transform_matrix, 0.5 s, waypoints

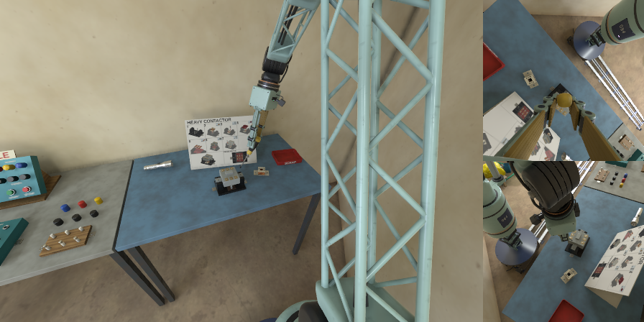R 713 -119 283, -8 25 -96, -58 77 25, 32. Base. Head -20 38. Camera 61 180 725, 74 -27 -61, -34 -94 0
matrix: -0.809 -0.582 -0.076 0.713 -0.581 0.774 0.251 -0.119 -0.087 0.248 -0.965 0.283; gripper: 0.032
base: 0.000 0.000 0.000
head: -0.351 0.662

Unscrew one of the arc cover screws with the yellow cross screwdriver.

matrix: -0.884 -0.404 -0.236 0.748 -0.400 0.914 -0.067 -0.067 0.243 0.035 -0.969 0.321; gripper: 0.000
head: -0.362 0.662
